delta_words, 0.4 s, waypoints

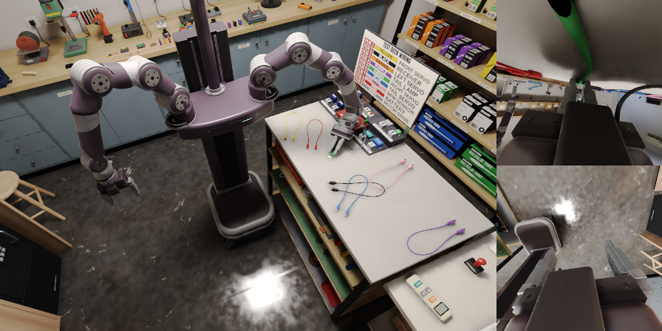R -564 857 563, 0 100 0, -93 0 -36, 94. L 327 959 833, -49 56 -67, 81 1 -59, 15. Base. Camera 978, -6 78 63, 100 8 0

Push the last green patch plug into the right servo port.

R right 0 tipaway 0 L left 1 close 15 B500500500
